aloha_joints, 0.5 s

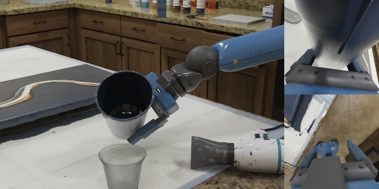R joints 0 49 65 0 -114 0, 683 -216 230, 0 0 -100, 0 -100 0, 94. L joints 15 35 45 6 -24 -143, 786 397 75, 81 17 -57, 54 -62 57, 87. Torso joints 821. Camera 725 1288 450, 2 -94 -33, -100 -2 -1
[0.264, 0.611, 0.780, 0.103, -0.423, -2.494, 0.92, 0.000, 0.850, 1.137, 0.000, -1.987, -0.001, 1.00, 0.821]

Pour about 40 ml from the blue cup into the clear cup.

[0.337, 0.728, 0.552, 0.549, -0.390, -2.817, 0.90, 0.001, 0.849, 1.140, 0.000, -1.988, -0.001, 1.00, 0.821]
